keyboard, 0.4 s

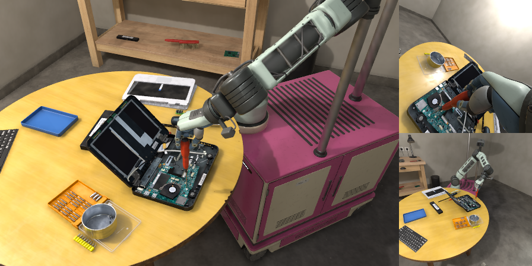R -26 578 616, -9 99 7, -98 -10 15, 3, tips 14 33 104, 16 62 108, 5 34 54, -8 32 49, -18 32 45. Camera 1523, 0 66 75, 100 0 0

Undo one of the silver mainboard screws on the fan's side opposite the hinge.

> f2 q3 x3
